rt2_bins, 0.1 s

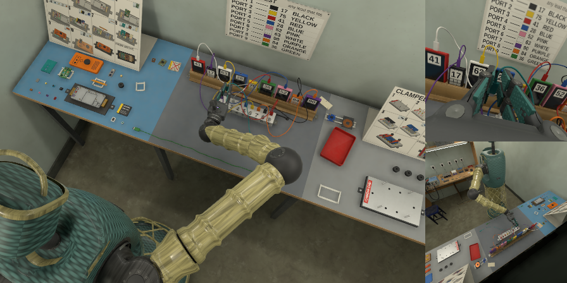R 890 -38 962, 99 17 0, 17 -99 0, 15. Base. Camera 183 -372 2242, 33 19 -93, 51 -86 0

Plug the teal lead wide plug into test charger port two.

0 128 130 125 128 128 128 255 128 128 128
